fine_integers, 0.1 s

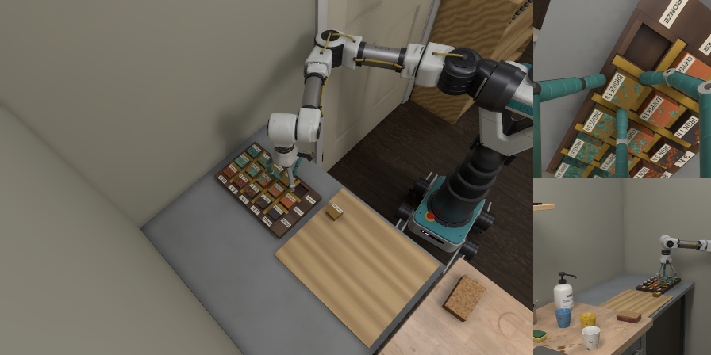R 508 -505 38, 0 -1 -100, 99 -14 0, 48, tips 0 -29 198, 27 15 199, -27 15 199. Base. Camera 965 -90 1145, -33 -37 -87, -61 79 -11
50764,-50485,3815,23721,20508,-129,4850,0,-2939,19801,2746,1516,19904,-2719,1528,19916,0,0,0

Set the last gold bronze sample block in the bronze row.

51064,-50289,4555,23722,20511,-132,4924,0,-3042,19850,2789,1492,19901,-2777,1510,19915,-1,0,1
